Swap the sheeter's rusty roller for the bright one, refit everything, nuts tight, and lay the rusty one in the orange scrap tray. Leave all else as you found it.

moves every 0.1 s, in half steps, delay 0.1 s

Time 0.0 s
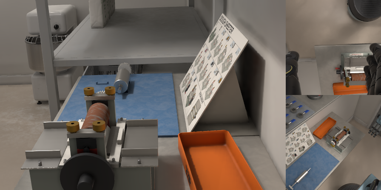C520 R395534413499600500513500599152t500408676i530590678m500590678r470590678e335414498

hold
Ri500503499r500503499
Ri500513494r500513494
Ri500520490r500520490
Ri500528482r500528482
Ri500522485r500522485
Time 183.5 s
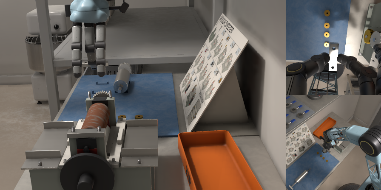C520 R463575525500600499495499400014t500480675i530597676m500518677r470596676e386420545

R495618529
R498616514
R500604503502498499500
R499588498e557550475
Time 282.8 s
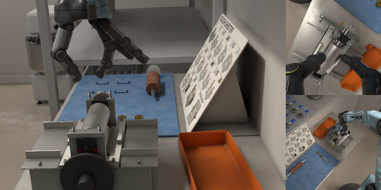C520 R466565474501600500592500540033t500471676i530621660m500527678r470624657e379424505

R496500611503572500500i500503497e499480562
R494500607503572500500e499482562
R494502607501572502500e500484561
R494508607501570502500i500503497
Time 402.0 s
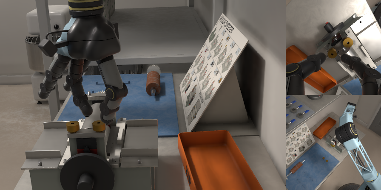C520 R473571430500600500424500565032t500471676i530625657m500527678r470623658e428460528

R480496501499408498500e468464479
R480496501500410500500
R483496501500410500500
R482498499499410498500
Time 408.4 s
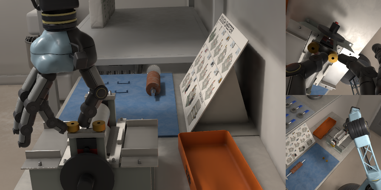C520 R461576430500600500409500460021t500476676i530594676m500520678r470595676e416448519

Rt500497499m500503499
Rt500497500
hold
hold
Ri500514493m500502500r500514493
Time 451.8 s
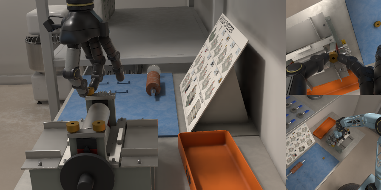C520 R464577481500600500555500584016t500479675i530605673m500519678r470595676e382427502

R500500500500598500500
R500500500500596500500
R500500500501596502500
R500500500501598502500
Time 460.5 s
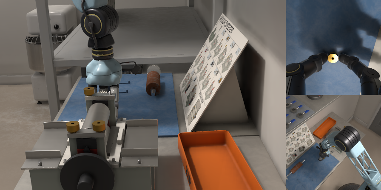C520 R469617530500600500495500400023t500476675i530625657m500522678r470625657e418445547

Rt500501500m500496500
Rt500502499m500497499r500499501
Rt500508497i500495505m500486495r500496504
Rt500516494i500493506m500476490r500493506
Rt500518493i500493506m500473488r500492507
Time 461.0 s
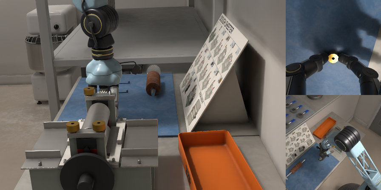C520 R469617530500600500495500400019t500477675i530624657m500520678r470624657e418445547

Rt500519493i500492506m500473488r500490508
Ri500492506r500492506
Ri500492506r500493505
Ri500492505
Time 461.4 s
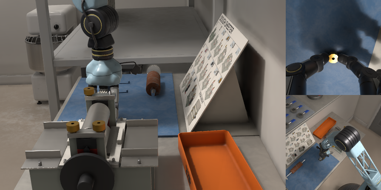C520 R469617530500600500495500400016t500479675i530615665m500519677r470613667e418445547

Ri500492505r500497502
R500490500500498500500i500492505r500497502
R498480501500496500500i500492505r500497502
R497470500499480498500
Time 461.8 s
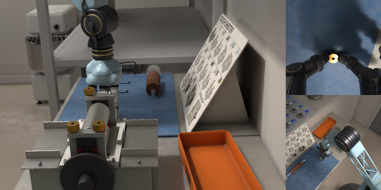C520 R469617530500600500496500400016t500479675i530605671m500519677r470609670e417445547

R499466498499460498500
R502456499500442500500
R502448499500426500500
R500438500500412500500
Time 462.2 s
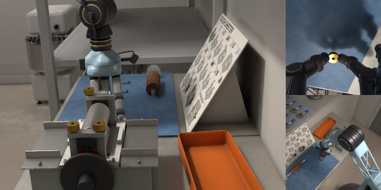C520 R468610530500600500522500402016t500479675i530600675m500519677r470607671e412440545

R499432498498402501500
R500430497498398501500
R500430497500398500500
R501432494500400500500
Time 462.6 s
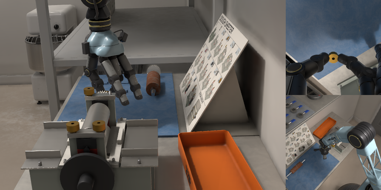C520 R468596530500600499579499439016t500479675i530600675m500519677r470606671e403431537

R501434492501402502500
R501436489501406502500
R502438483500410500500
R501442479500412500500
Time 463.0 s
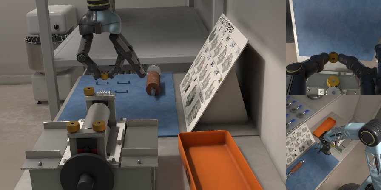C520 R469582529500600500600500507016t500479675i530600675m500519677r470606671e392425528

R503448475500412500500
R506452469500414500500e470494453
R507456464500416500500
R506460457498416501500
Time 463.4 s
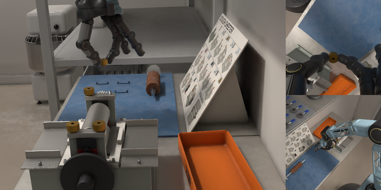C520 R469571524501600500575500566016t500479675i530600675m500519677r470606671e384422520

R506470454498416501500
R508476450500418500500
R506484447500418500500
R506488444500418500500
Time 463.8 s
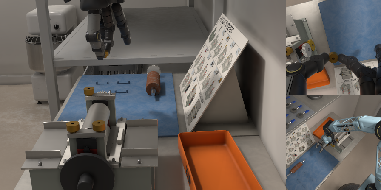C520 R471564514500600500523500597016t500479675i530600675m500519677r470606671e380423510

R507494445500416500500
R509498444500416500500
R509500441500416500500
R508500440499414498500
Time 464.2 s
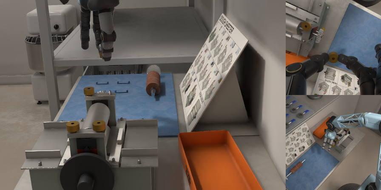C520 R473562503500600500462500593016t500479675i530600675m500519677r470606671e378426499

R508500440499414498500
R508500443499414498500
R509504444499418498500
R507508448500422500500e490538436
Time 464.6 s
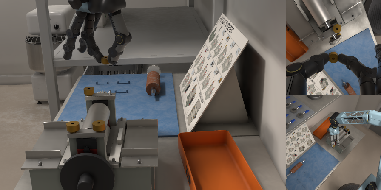C520 R475562490500600500415500552016t500479675i530600675m500519677r470606671e376432485

R506512457500432500500e491546431
R503518469500446500500e487554423
R502516480499462498500e489550435
R501512492499476498500e491536456
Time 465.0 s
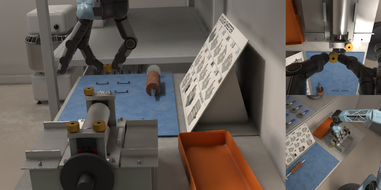C520 R476565481499600501400499504016t500479675i530600675m500519677r470606671e374442471

R500508500499488498500e495520478
R500504503500496500500
hold
hold
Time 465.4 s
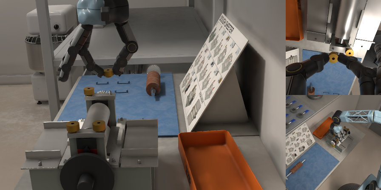C520 R476567480500600500400500492016t500479675i530600675m500519677r470606671e373447464

R500500500
R500510500e501510492
R502520499e503520482
R502530499e506532472
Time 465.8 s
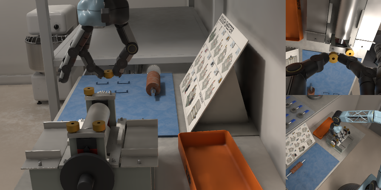C520 R476568480500600500400500493016t500479675i530600675m500519677r470606671e373448464

R502534499e507530477
R500528500e507520487
R500516500
R500508500
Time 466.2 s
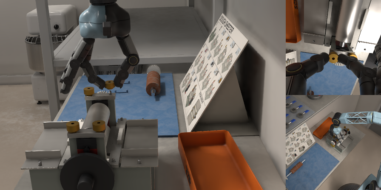C520 R477574480500600500400500493016t500479675i530600675m500519677r470606671e374454459

R500508500
R500508500
R500506500
hold
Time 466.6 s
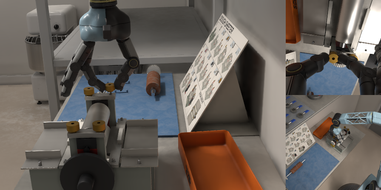C520 R477575480500600500400500493016t500479675i530600675m500519677r470606671e375454459

hold
R498504501500538500500
R498504501500576500500
R500504503500594500500
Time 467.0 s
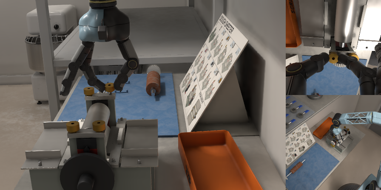C520 R477576480500600500401500510016t500479675i530600675m500519677r470606671e375453460

R498502501500596500500e513470538
R497500500500596500500
R497498500500596500500
R498498501500596500500
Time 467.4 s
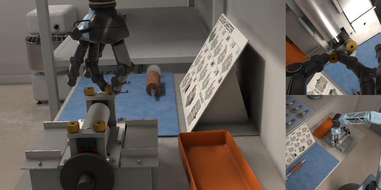C520 R476576480500600500431500572016t500479675i530600675m500519677r470606671e378446469

R497498500501598502500
R497498500501598502500
R497498500500596500500
R496498501500596500500e513478541
